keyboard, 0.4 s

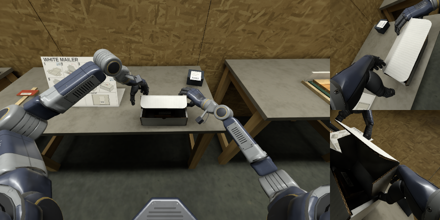R 104 484 513, -41 73 55, -49 -68 55, 41, tips 15 21 124, 20 77 125, 4 77 125, -13 78 122, -28 80 109. L -124 412 452, -6 100 -7, -54 -10 -84, 78, tips 15 0 124, 21 -93 125, 4 -93 125, -13 -94 121, -28 -95 107. Base. Head 0 48. Camera 591, 0 74 67, 100 0 0

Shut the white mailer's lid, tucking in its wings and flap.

R> z10 thumb 0 -3 0 index 1 1 1 L> d45 s4 k6 q12 j2
